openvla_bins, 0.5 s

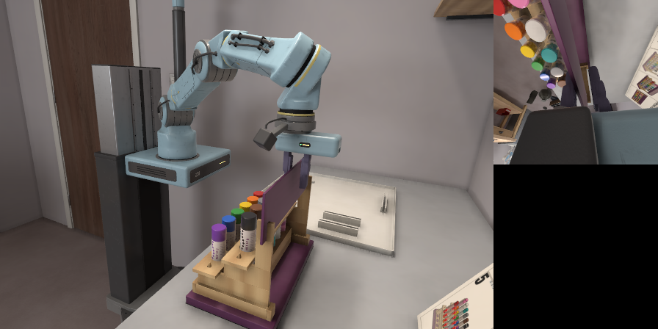R 79 26 530, -4 96 28, 91 15 -39, 18. Base. Camera 382, 4 -96 -28

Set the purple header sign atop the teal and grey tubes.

109 95 120 128 149 133 205 128 128 128
